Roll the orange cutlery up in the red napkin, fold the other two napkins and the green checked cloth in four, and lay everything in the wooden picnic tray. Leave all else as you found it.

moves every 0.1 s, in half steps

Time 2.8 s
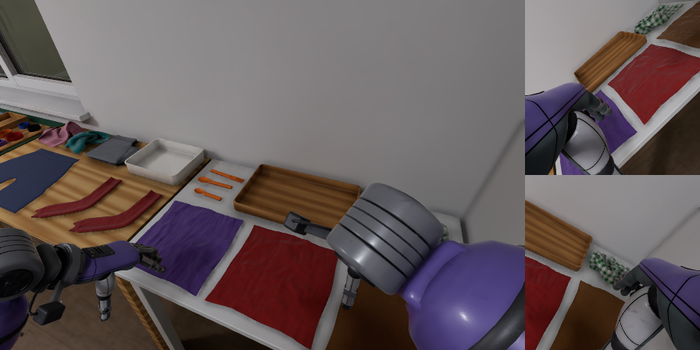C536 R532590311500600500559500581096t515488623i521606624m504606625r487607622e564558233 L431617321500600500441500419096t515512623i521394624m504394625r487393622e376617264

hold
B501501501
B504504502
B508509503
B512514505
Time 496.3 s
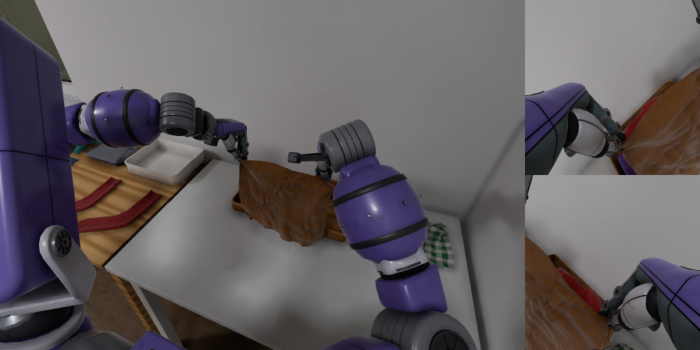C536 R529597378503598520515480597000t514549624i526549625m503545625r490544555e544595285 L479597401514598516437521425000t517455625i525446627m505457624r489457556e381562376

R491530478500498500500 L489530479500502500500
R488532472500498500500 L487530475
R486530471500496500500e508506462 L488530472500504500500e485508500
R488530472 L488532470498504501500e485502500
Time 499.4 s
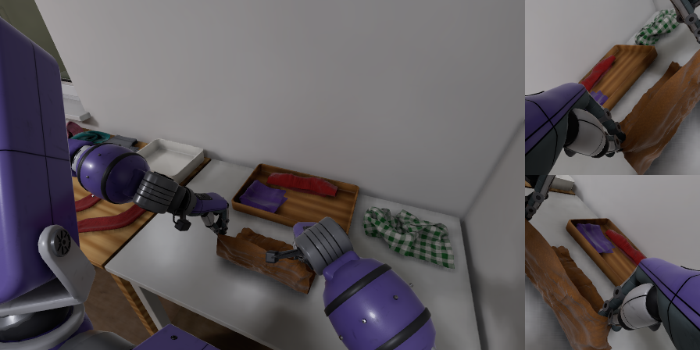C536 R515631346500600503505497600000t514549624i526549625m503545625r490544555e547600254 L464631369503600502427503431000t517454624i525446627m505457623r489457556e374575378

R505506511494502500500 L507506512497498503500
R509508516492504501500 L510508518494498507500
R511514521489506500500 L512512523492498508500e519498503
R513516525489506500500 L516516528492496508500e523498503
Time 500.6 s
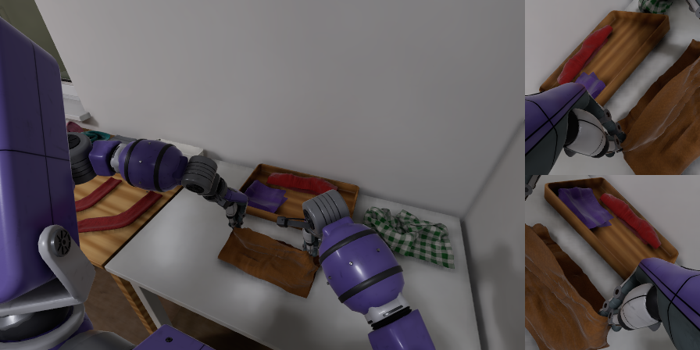C536 R523643359496598480518520596000t514549624i526549625m503545625r490544555e544608276 L473643384487598485434480427000t518454624i525445627m505457623r489457556e387580379

R513524525492506501500 L515526526492496508500
R511522521492504501500 L514524522494496507500
R510522520492504501500 L511522521494496507500
R510522518492504501500 L510522518493498505500e527506497
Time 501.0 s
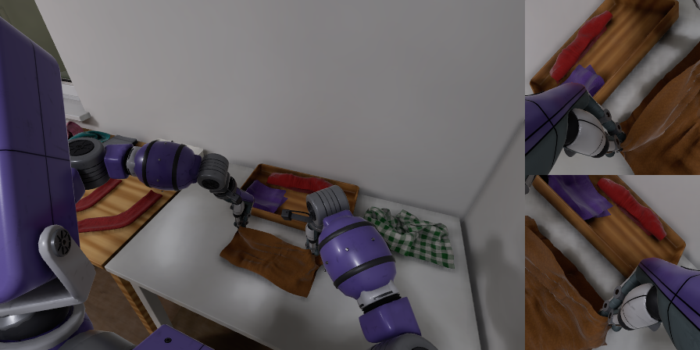C536 R525648364494596474521527594000t514549624i526549625m503545625r490544555e542610283 L476648389482596479437473427000t518454624i525445627m505457623r489457556e394583379

R508522514492504501500 L509522516493498505500
R507522512492504501500 L508520514493498505500
R507522512492504501500 L508522514493498505500
R507522512492502501500 L509522516495498504500
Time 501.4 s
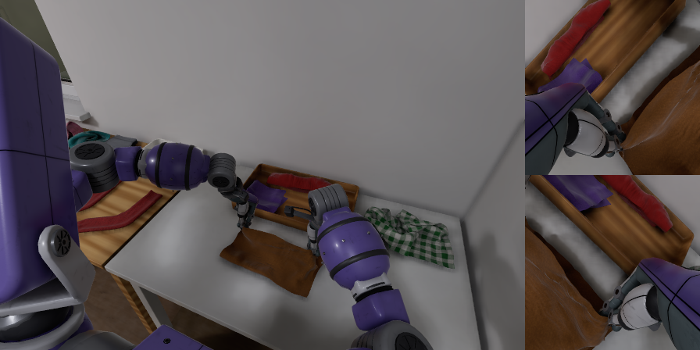C536 R527653367491594468523533591000t514549624i526549625m503545625r490544555e539612287 L477653392479594474440467428000t518454624i525445627m505457623r489457556e398585378

R507520512492502501500 L508520514495498504500
R505518511492502501500 L507518512493498505500
R505516511494502500500 L506518510495498504500
R504514509496502500500 L506514508497498503500
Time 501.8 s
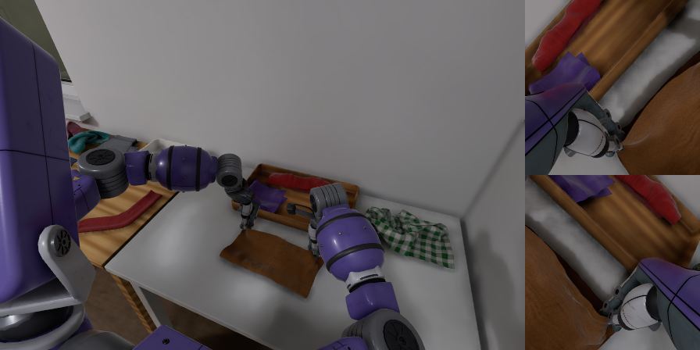C536 R528657369490592462524539589000t514549624i526549625m503545625r490544555e537612292 L479657395476592470442461428000t518454624i525445627m505457623r489457556e403589377

R504508505498502501500 L503508507
R503506503498502501500 L502506504499500503500
hold
hold
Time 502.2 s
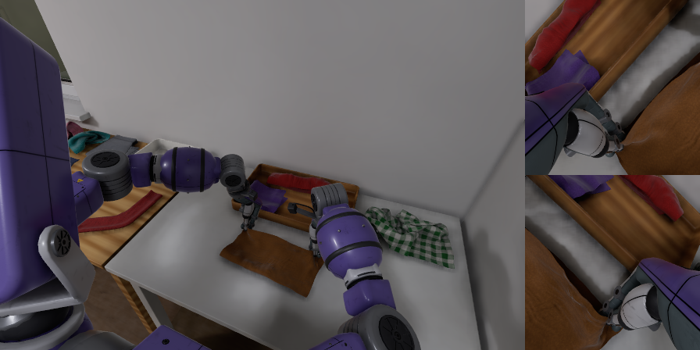C536 R529658370489591461525541588000t514549624i526549625m503545625r490544555e536613293 L479658395475592469443460429000t518454624i525445627m505457623r489457556e405590376

hold
L501500502
R500502500 L501502502
R501504502502500499500 L501504502501500497500
R502506504504500498500e505496496 L501504502503500497500
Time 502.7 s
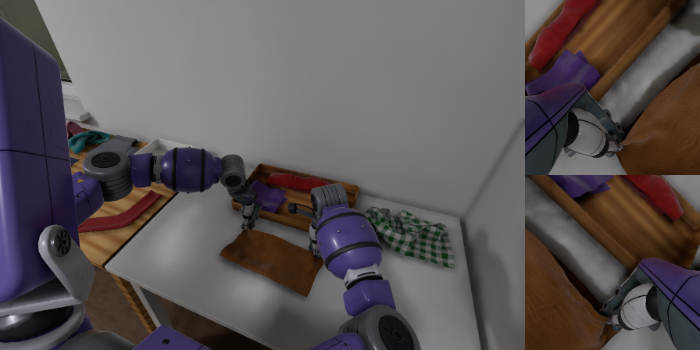C536 R529658370489592461525540588000t514549624i526549625m503545625r490544555e536613293 L479658396475592469443460428000t518454624i525445627m505457623r489457556e405590376

R502506504506500500500 L501506502505500496500
R504506505506500500500 L502506504505500496500
R504506505506500498500 L502506504503500497500
R502506504504500498500 L502506504504500498500
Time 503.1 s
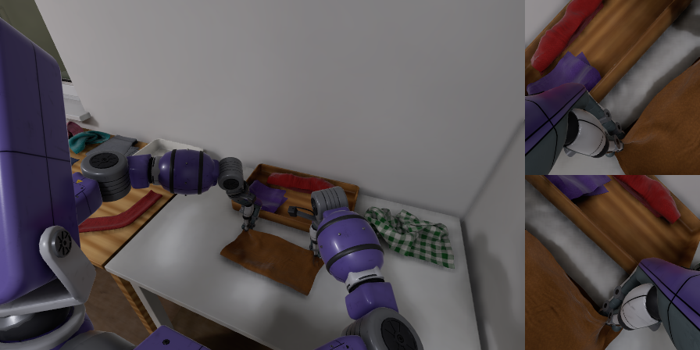C536 R530660371490593465525536590000t514549624i526549625m503545625r490544555e537613292 L480660397478593472441464427000t518454624i525445627m505457623r489457556e404591376

R501504502504500498500 L501504502504500498500
hold
L500502500
hold
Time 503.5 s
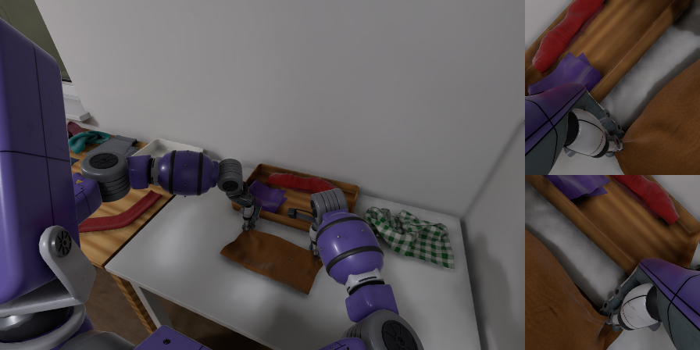C536 R530660371491594467525534590000t514549624i526549625m503545625r490544555e537613291 L480660397479594473441466427000t518454624i525445627m505457623r489457556e403591377

hold
hold
Rt503511496i496491497m502495497r500499501 L500498500t499486494i496512495m500502498r500500501
Rt502499499i498501499m503504499r500498504 L500498500502500499500t498499498i498503498m501492501r501501504
R501500502503500501500t501485501i499511500m502515501r500497507 Lt498513500i499491500m501482502r501502508
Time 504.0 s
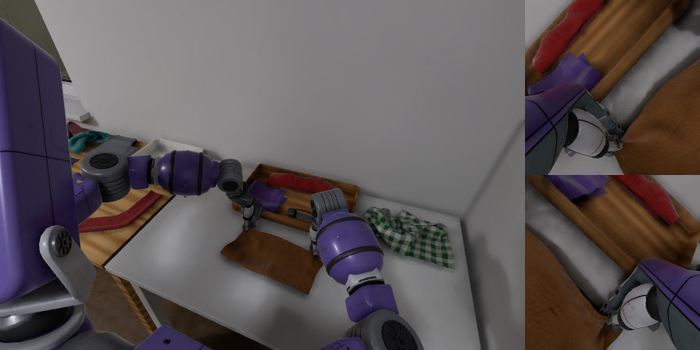C536 R530660371491594467525534590000t514549624i525550626m504547625r490542557e537613291 L480660397479594474441466427000t517454624i525444627m505455623r490457557e403591377

R503498501t501480501m501517501r500499505 L501498502t498518501i499488500m502481502r500500507
R502498499502500499500t500476502i499516499m501516502r500499506 L501498502501500497500t498519501i499490499m501482502r500501506
R500498500i499510499r500499505 L501498502t499509500i499496498m501491500
Rt500496500i499505500m501503500 L498498501t500502500i500500499m500497500
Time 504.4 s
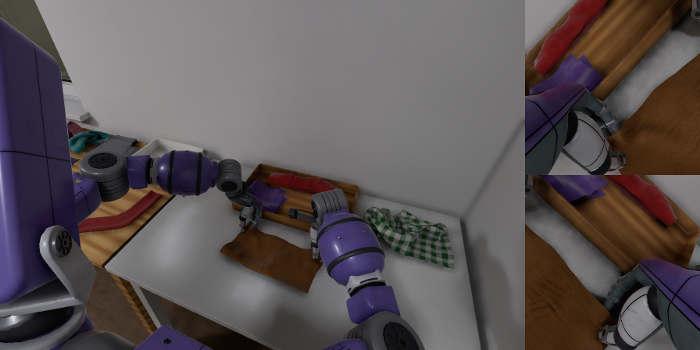C536 R530660372491594468525533591023t515527624i524566625m506565626r490540565e538613291 L480660397480595474441467426024t515473624i524434626m506434625r490459565e403591377

R501498502502500499500t500501500r500500501 L498498501502498499500t500499500i500501500m500501500
Ri500499500 L501498502
R502498499502500499500 L501498502502500499500
hold
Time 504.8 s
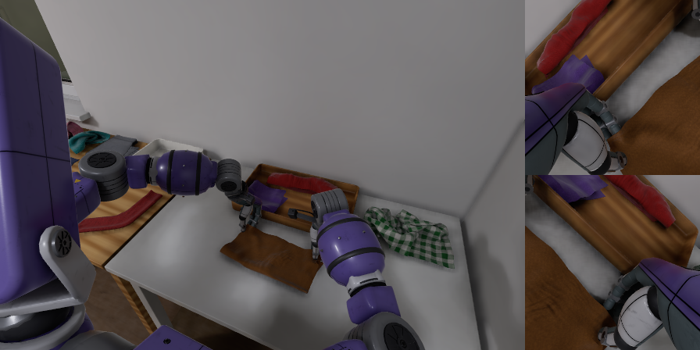C536 R530660372492595469526532591023t515528624i524566625m506565625r490540566e538613290 L480660397480595475441469426023t515472624i524434626m506434625r490459566e402590377

hold
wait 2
R500498500502500499500 L500498500502500499500
R501496502502498499500 L498494501
R502492499504498500500 L498490501503502497500
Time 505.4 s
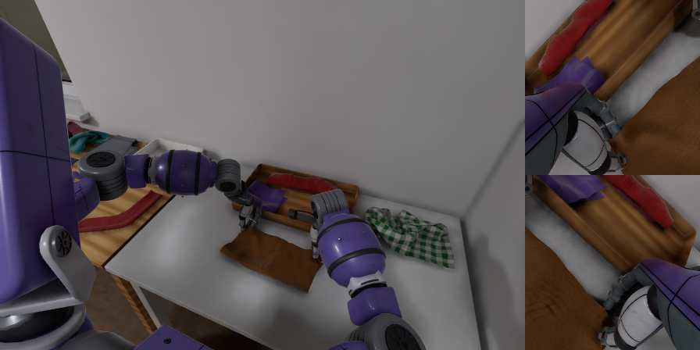C536 R530659372492595470525531592023t515528624i524566625m506565625r490540566e538613290 L480659398481595476441470425022t515472624i524434626m506434625r490459566e402590377

R502486499506498500500 L498488501505502496500
R502482499508496499500 L498484501507502495500e484484502
R502480499508494499500 L496480502507504495500e486482504
R507480495510490498500 L494478502506508493500
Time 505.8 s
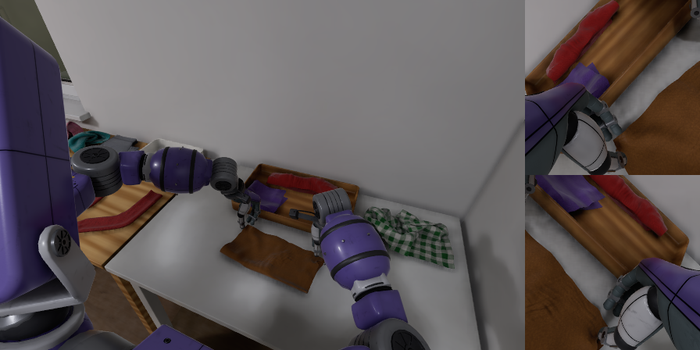C536 R531656372494597476523525594023t515528624i524566625m506565625r490540566e539612287 L480656398484597481438475426022t515472624i524434626m506434625r490459566e399587378

R510480492510486498500 L492480501506510493500
R511480489510482498500 L488478503508514492500
R514480486510476498500 L484478502508518492500
R518480481508472499500 L480476504506524493500
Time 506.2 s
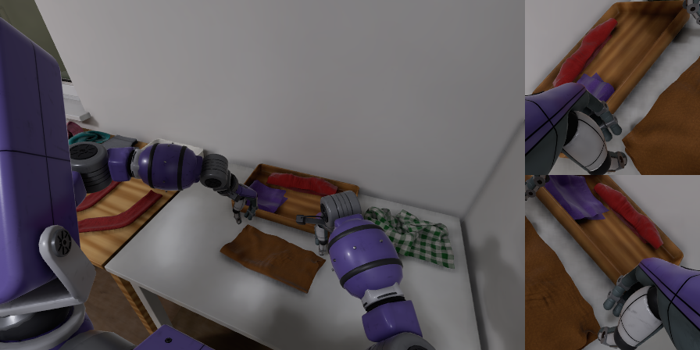C536 R534651370498598483510518598023t515528624i524566625m506565625r490540566e542611281 L477651399488599488429483431022t515472624i524434626m506434625r490459566e392585379

R519482479509468501500 L479478502506526493500
R520482476509466501500 L477478503506526493500
R520482476510466502500 L477478503506526493500
R523482477510466502500 L477478503505528491500
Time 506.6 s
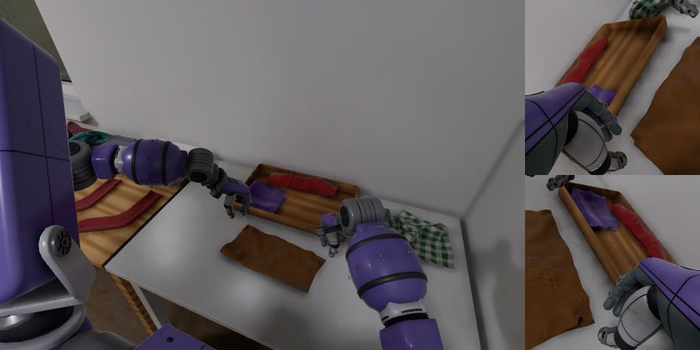C536 R538647365502599490485511598023t515528624i524566625m506565625r490540566e544609274 L473646400491599495417490446022t515472624i524434626m506434625r490459566e383584379

R523482477510466502500 L477478503503528492500e458496498
R521482478510466502500 L477480503503526492500e464494498
R521484478508466503500 L478480505503526492500e466496497
R516488482506472504500 L482484503503522492500
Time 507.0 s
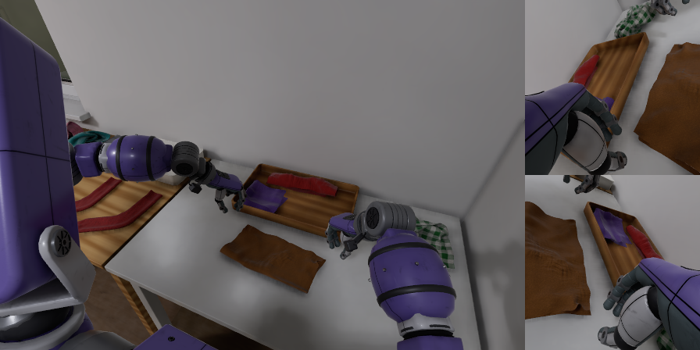C536 R542644361502600496464504593023t515528624i524566625m506565625r490540566e545607269 L469642400496600499408496461022t515472624i524434626m506434625r490459566e374584379

R514490486505478502500 L484486504502518495500
R511492489503486501500 L490490502500512496500
R508496492501490502500 L494494500499506498500
L498498501500502500500
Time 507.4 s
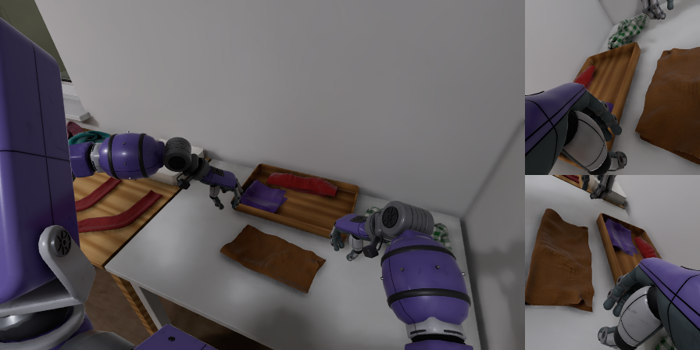C536 R545642358500600500450500586023t515528624i524566625m506565625r490540566e546607268 L466639401500600500404500473022t515472624i524434626m506434625r490459566e370584378

R500498500 L500500500
hold
hold
R502500499 L504500498500502500500t500503500i500497500m500497500
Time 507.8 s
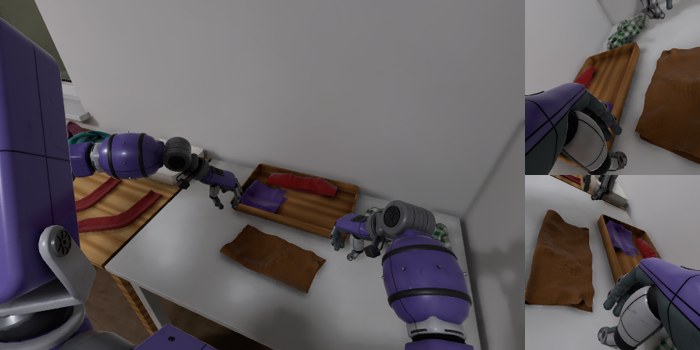C536 R545642358500600500449500586023t515528624i524566625m506565625r490540566e546607269 L466639401500600500404500473022t515472624i524434626m506434625r490459566e370584378

R503498497502500499500 L508502494500506500500t500508500i500492500m500492500
R504496494503498501500 L516502487500512500500t500513500i500487500m500487500
R506496493503496503500 L522502480500516500500t500516500i500484500m500484500
R507494491506496504500 L532504473500522500500t500517500i500484500m500484500
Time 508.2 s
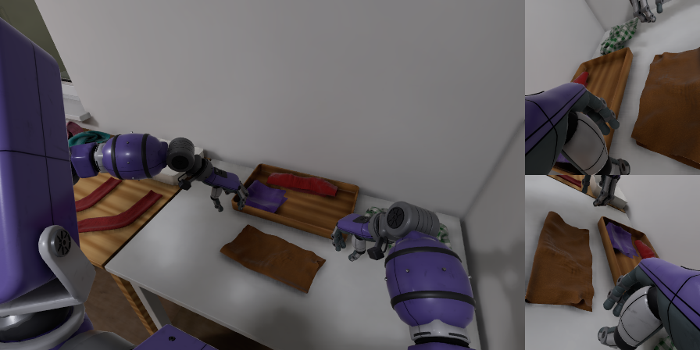C536 R545641358499600501448499586023t515528624i524566625m506565625r490540566e546606267 L468639399500600500402500479043t515482625i524424626m506424625r490459566e373585379

R510492487506496504500 L539504469500526500500
R512492486506496504500 L542504465500528500500t500506500
R512490486506496504500 L542504465500528500500e542506502
R510490487506496504500 L543506467500528500500e544506501
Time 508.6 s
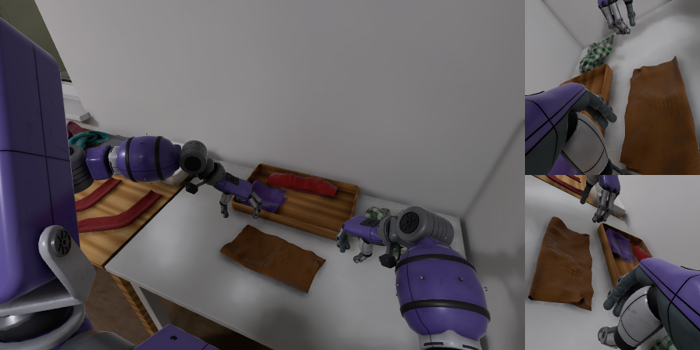C536 R548639355496600506445493583023t515528624i524566625m506565625r490540566e546606264 L478640391500600500400500501070t515496625i524411626m506411625r490459566e381587379

R510492487506496504500 L543506467500528500500e543510499
R512492486506496504500 L540508466500528500500e542514497
R512490488506496504500 L537506469499526498500e540512496
R512490488506496504500 L533512471500522500500
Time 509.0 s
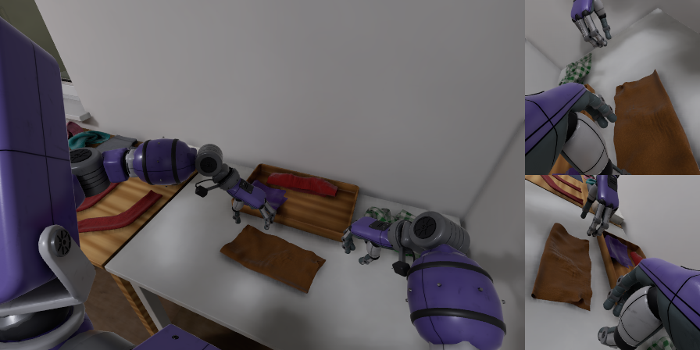C536 R550637352493599510444488582023t515528624i524566625m506565625r490540566e546605261 L485642385500600500402500520070t515496625i524411626m506411625r490459566e391589379

R512490488504498505500 L530514474500520500500
R515490489504500505500 L529516475500518500500
R513490490506500504500 L526518478500516500500
R513490490506500504500 L525518481500516500500
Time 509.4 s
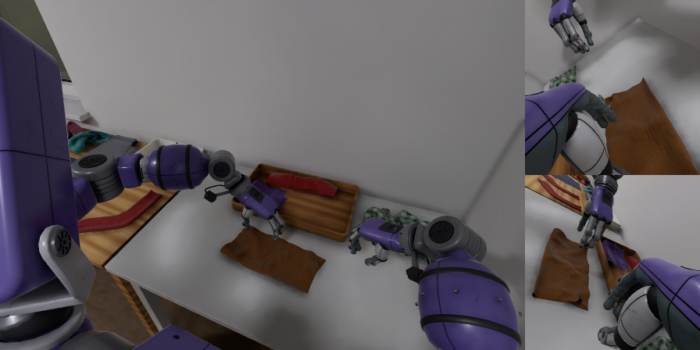C536 R553635350489598515443482580023t515528624i524566625m506565625r490540566e546605259 L492645379500600500406500535070t515496625i524411626m506411625r490459566e398593378

R513490490506500504500 L523518482500516500500
R514490492504500505500 L522518480500514500500
R514490492503500503500 L522520480500514500500
R512492493505500502500 L516522487500510500500
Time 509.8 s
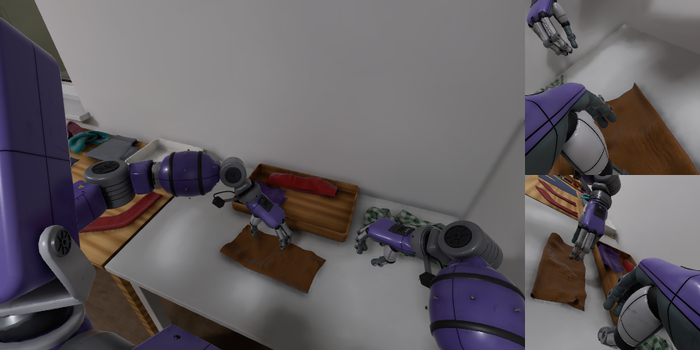C536 R555632348487597518444477579023t515528624i524566625m506565625r490540566e546604258 L497649375500600500411500546070t515496625i524411626m506411625r490459566e405596376

R510492494506500504500 L511522491500508500500
R508492494504500505500 L508524492
R508492494503500503500 L505526496500502500500
R507494495503500503500 L502526499
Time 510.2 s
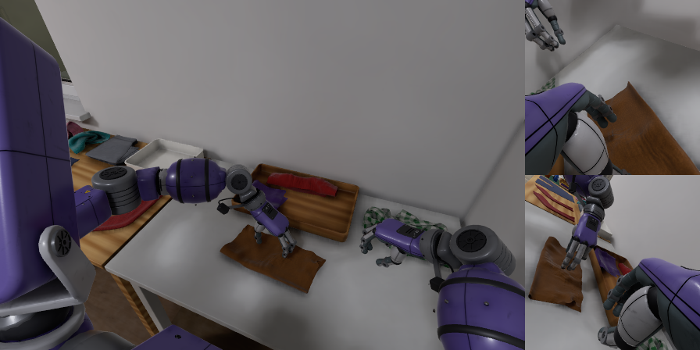C536 R557631347484596522444473579023t515528624i524566625m506565625r490540566e546604257 L499655373500600500413500549070t515496625i524411626m506411625r490459566e408600374

R506494498503500503500 L499526498e501508497
R506496498503500503500 L499522498e502506499
R504496498503500503500e501494497 L500518500e502506499
R504498498503500501500 L500512500
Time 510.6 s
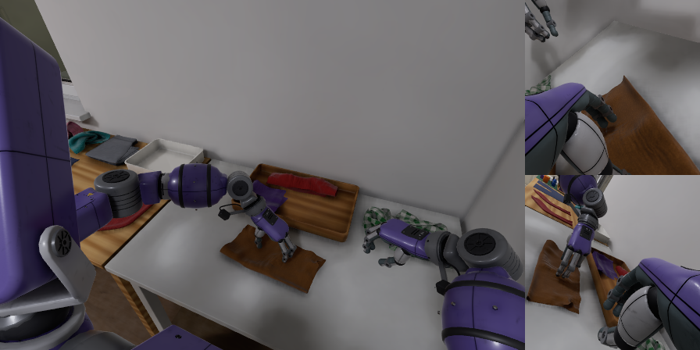C536 R558630347482595524445470578023t515528624i524566625m506565625r490540566e547603256 L499660373500600500413500549070t515496625i524411626m506411625r490459566e408602374

L500506500
hold
hold
hold
L500500500
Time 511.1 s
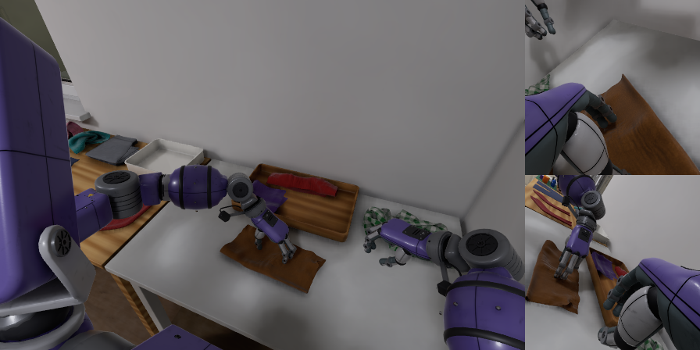C536 R559629346482595525445469578023t515528624i524566625m506565625r490540566e547603256 L499661373500600500413500549070t515496625i524411626m506411625r490459566e408602373

L500502500500502500500
L502504499499502498500
L502506499499502498500
R500498500 L500506500499502498500
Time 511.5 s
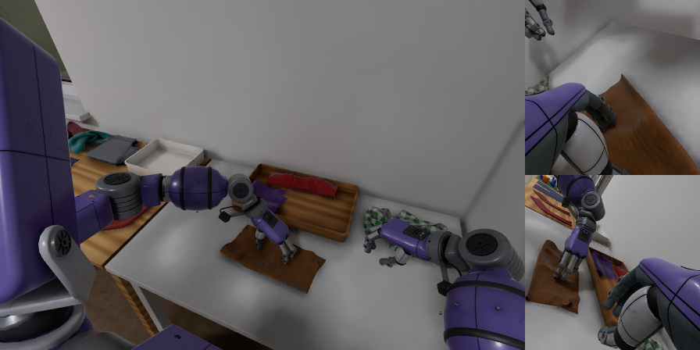C536 R559629346482595525445469578023t515528624i524566625m506565625r490540566e547603256 L499661373501600500414501550070t515496625i524411626m506411625r490459566e408603373

L500506500
L500504500500502500500
L500502500
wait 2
L500502500
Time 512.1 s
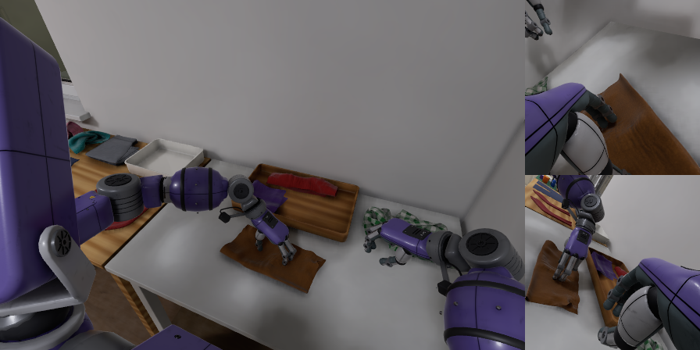C536 R559629346482595525445469578023t515528624i524566625m506565625r490540566e547603256 L499662373501600499414501551070t515496625i524411626m506411625r490459566e409604373

L500504500
L500506500
L500508500
L500508500
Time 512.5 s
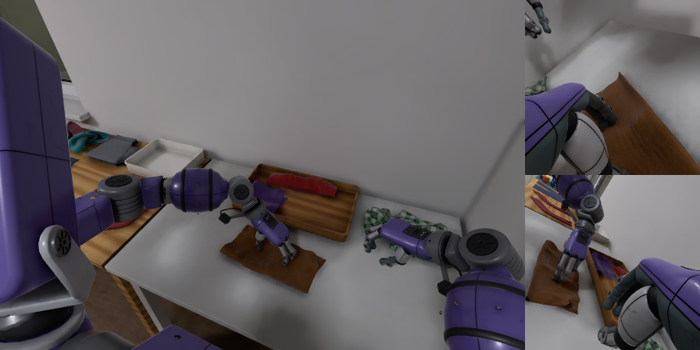C536 R559629346482595525445469578023t515528624i524566625m506565625r490540566e547603256 L499663373501600500414501551070t515496625i524411626m506411625r490459566e409604373

L500506500t500497500i500501500m500502500
Lt500490500i500504500m500505500r500500498
Lt501484500i500507500m500508499r500500497
Lt501487500r500500497
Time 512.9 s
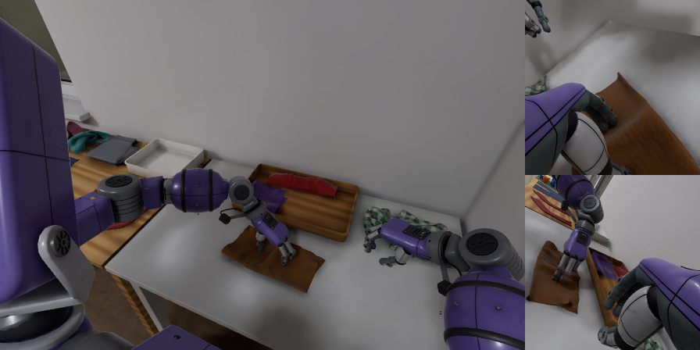C536 R559629346482595525445469578023t515528624i524566625m506565625r490540566e547603256 L499663373501600500414501551061t515491625i524415626m506415625r490459564e409604373

Li500504500m500505500r500500497
Li500504499m500504500r500500497
Lt500498500i500503500r500500497
Lt500497499i500503500m500503500r500499498
Lt501491499i500505500m500505500
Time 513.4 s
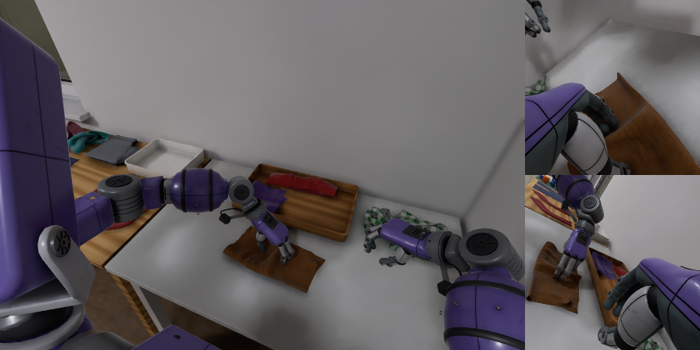C536 R559629346482595525445469578023t515528624i524566625m506565625r490540566e547603256 L499663373501600500414501551049t515485624i524420625m506422624r490459560e409604373

Lt501484498i499508499m500508499r500499499
Lt501484498i499510499m500508499r500499498
Lt501486497i499509499m500508499
Lt501490498i500508499m500507499r500499498
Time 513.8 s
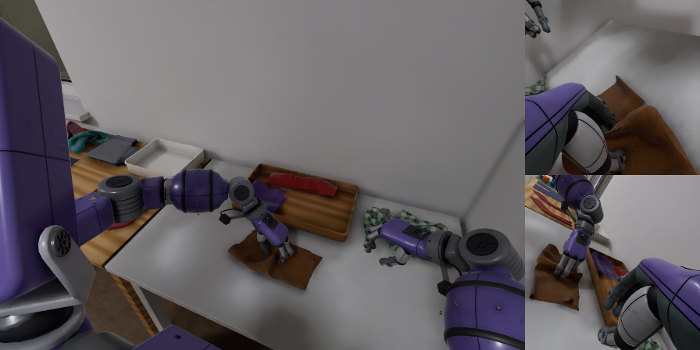C536 R559629346482595525445469578023t515528624i524566625m506565625r490540566e547603256 L500664373501600500414501551022t516468622i523430624m506432624r490458558e409605373

Lt500493498i500507499m500506499
Lt500495499i500506499m500505499r500499499
Lt500496499i500505499m500505499
Lt500496500i500505500
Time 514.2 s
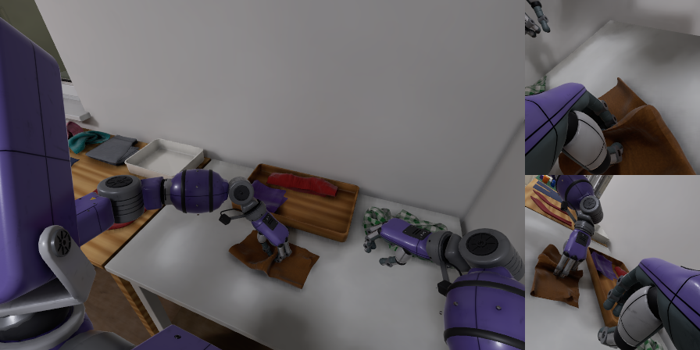C536 R559629346482595525445469578023t515528624i524566625m506565625r490540566e547603256 L499664373501600499414501551007t516461620i523437623m506439622r490457556e409605373

Lt500496499i500504500m500503500
Lt500496499i500504500m500503500
Lt500496499i500504499m499504500
hold
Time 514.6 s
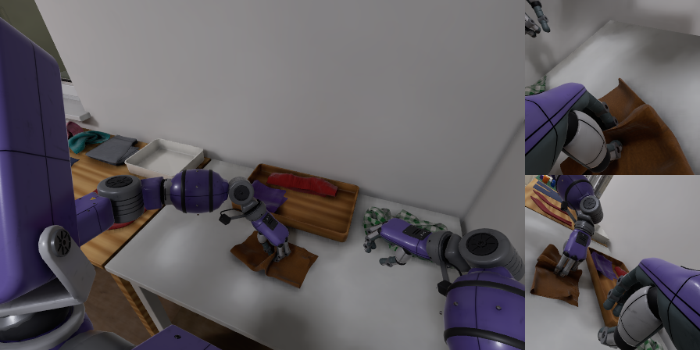C536 R559629346482595525445469578023t515528624i524566625m506565625r490540566e547603256 L499664373501600499414501551001t516458620i523441623m506442622r490457556e409605373

Lt500495499i499504499m500504499
Lm500504499
hold
Lt500494498i500504499m500505499
hold
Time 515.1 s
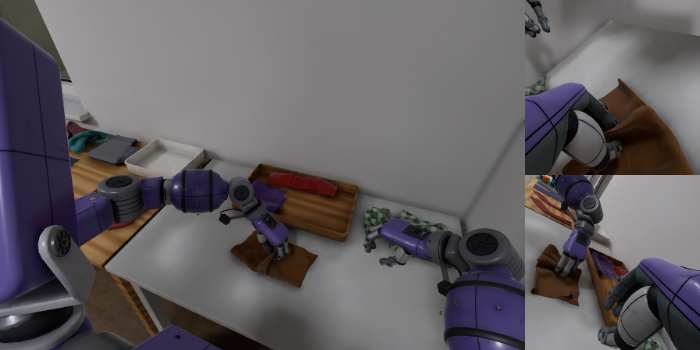C536 R559629346482595525445469578023t515528624i524566625m506565625r490540566e547603256 L499664373501600499414501551000t516458621i523442624m506443623r490457556e409605373

Li500505499
hold
Lt500493498m499505498
Li499505499
hold
Lt501492497m500506498
Li499505498
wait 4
L500502500
L500500500
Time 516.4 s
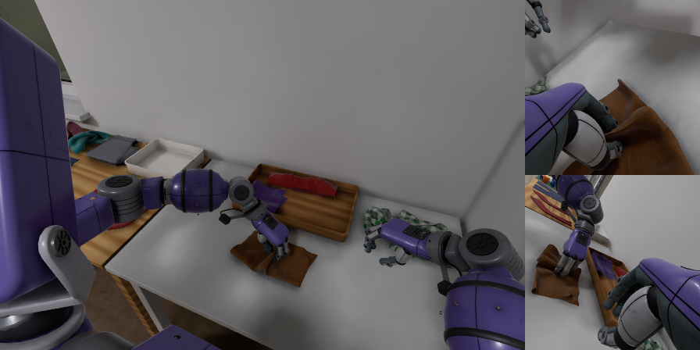C536 R559629346482595525445469578023t515528624i524566625m506565625r490540566e547603256 L499664373501600500414501551000t516458621i523443624m506444624r490457556e409605373

L500496500
L500492500
L500488500
L500484500t500491497
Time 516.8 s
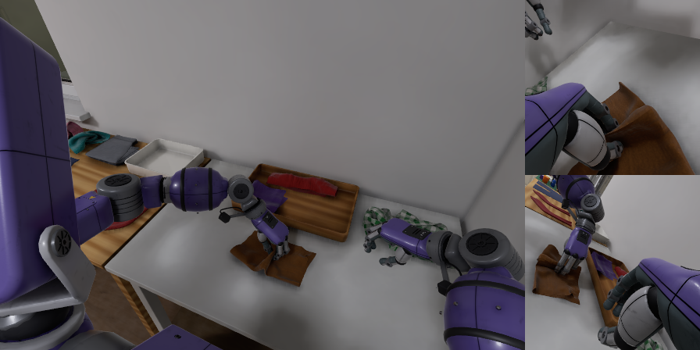C536 R559629346482595525445469578023t515528624i524566625m506565625r490540566e547603256 L499662373501600500414501551000t517458622i523443624m506444624r490457556e409604373

L500482500
L500482500
L500482500i499506499m500506498
L500480500499500498500
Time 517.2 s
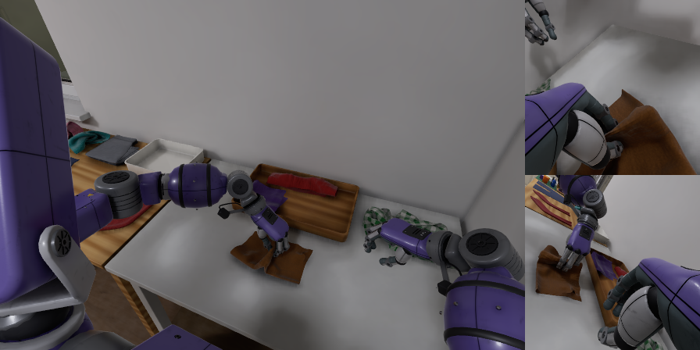C536 R559629346482595525445469578023t515528624i524566625m506565625r490540566e547603256 L499658373501600500414501551000t516458622i523444625m506445624r490457556e408602373

L500476500i499506498
L500472500t500489496i499506497m499506497
L500470500497498499500
L500468500e493480505
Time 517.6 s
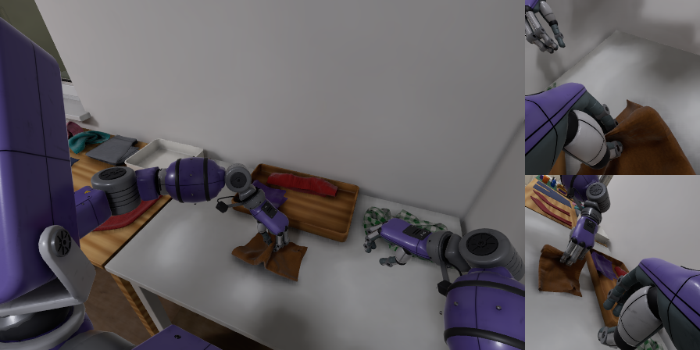C536 R559629346482595525445469578023t515528624i524566625m506565625r490540566e547603256 L499652373502600498414503551000t516458622i523444624m506445624r490457556e407600374

L500466500499498498500e492478506
L499466498498498496500i499506498e492480506
L499466498m500506497e491484504
L500466500499498498500
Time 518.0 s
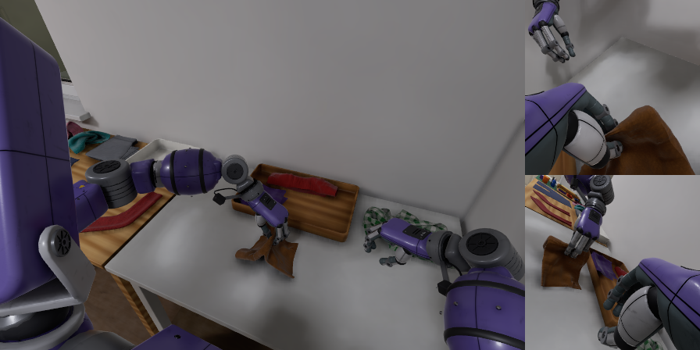C536 R559629346482595525445469578023t515528624i524566625m506565625r490540566e547603256 L499644372504600498413505550000t516458622i523444624m506445624r490457556e405595375

L500468500499498498500
R500500500 L500466500498498496500
L499466498497496497500
L499464498496496495500
